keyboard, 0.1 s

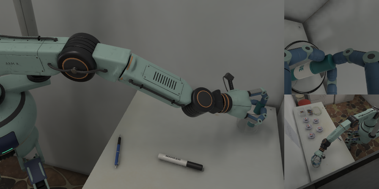R 387 556 713, 92 25 29, 38 -40 -83, 18, tips 0 -21 132, 8 5 132, -17 10 132. Camera 671, 0 59 81, 100 0 0

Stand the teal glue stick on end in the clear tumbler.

> x1 thumb 0 -2 1 index 1 1 0 middle -2 2 1
